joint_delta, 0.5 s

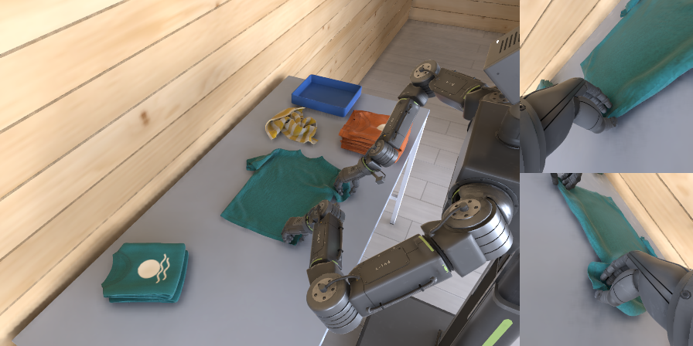R joints 78 51 -123 124 13 -51 88, 414 -141 14, 1 0 -100, 93 37 1, 19, tips 13 24 105, 18 56 105, 3 55 104, -10 56 102, -23 57 92. L joints 51 42 -85 111 18 -71 79, 482 118 14, 1 0 -100, -100 2 -1, 17, tips 13 -25 104, 17 -55 105, 3 -54 104, -10 -55 102, -24 -55 92. Torso joints 743. Base. Camera 180 785 981, 39 -62 -68, -87 -50 -5

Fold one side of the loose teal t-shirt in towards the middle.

R502488503481517510495485t500509500i500491500m500495501r500492500l500488500 L502495501485510507492486t500493500i500509500m500508500r500509500l501510500 B500500500
